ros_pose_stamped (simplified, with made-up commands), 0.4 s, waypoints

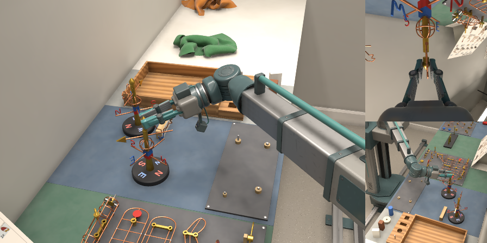R 715 -411 177, 82 51 -27, -53 85 -1, 16. Base. Camera 365 333 784, 26 -75 -61, -96 -29 -5
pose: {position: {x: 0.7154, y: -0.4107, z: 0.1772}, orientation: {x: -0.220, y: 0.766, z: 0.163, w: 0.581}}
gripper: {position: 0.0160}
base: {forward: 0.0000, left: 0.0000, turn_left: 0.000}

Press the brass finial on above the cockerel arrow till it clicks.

pose: {position: {x: 0.7154, y: -0.4107, z: 0.1732}, orientation: {x: -0.222, y: 0.768, z: 0.164, w: 0.578}}
gripper: {position: 0.0001}
base: {forward: -0.0001, left: -0.0006, turn_left: 0.000}
